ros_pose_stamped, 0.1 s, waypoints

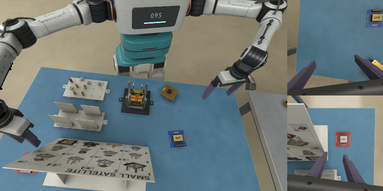R 511 -556 999, 11 -5 -99, -44 -90 0, 52. L 449 269 989, 0 0 -100, 0 -100 0, 128. Base. Camera 734 -222 1603, -48 18 -86, 22 97 8
right_pose: {position: {x: 0.5109, y: -0.5561, z: 0.9986}, orientation: {x: 0.972, y: -0.228, z: 0.061, w: 0.012}}
right_gripper: {position: 0.0516}
left_pose: {position: {x: 0.4489, y: 0.2693, z: 0.9888}, orientation: {x: -1.000, y: 0.000, z: -0.001, w: 0.000}}
left_gripper: {position: 0.1280}
base: {forward: 0.0000, left: 0.0000, turn_left: 0.000}

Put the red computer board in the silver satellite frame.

right_pose: {position: {x: 0.5382, y: -0.5949, z: 0.9775}, orientation: {x: 0.979, y: -0.189, z: 0.075, w: 0.013}}
left_pose: {position: {x: 0.4487, y: 0.2691, z: 0.9888}, orientation: {x: -1.000, y: 0.000, z: 0.000, w: 0.000}}
base: {forward: -0.0004, left: 0.0000, turn_left: 0.000}
